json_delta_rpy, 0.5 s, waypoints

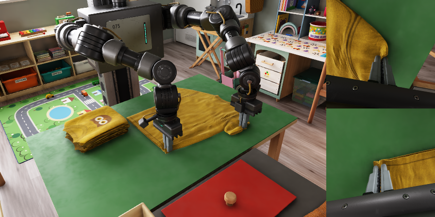R 623 -111 15, 0 0 -100, -100 -8 0, 4. L 674 207 16, 0 0 -100, 100 8 0, 3. Base. Camera 1256 -478 626, -74 42 -52, 51 86 -5

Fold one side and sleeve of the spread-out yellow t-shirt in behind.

{"right": {"position": {"x": -10.5, "y": -0.6, "z": 10.1}, "rotation": {"roll": 0.3, "pitch": -4.1, "yaw": 0.0}, "grip": 0.03}, "left": {"position": {"x": -28.9, "y": -2.4, "z": 31.8}, "rotation": {"roll": -0.1, "pitch": 0.2, "yaw": 0.1}, "grip": 0.00}, "base": {"forward": 0.2, "left": 0.0, "turn_left": 0.1}}
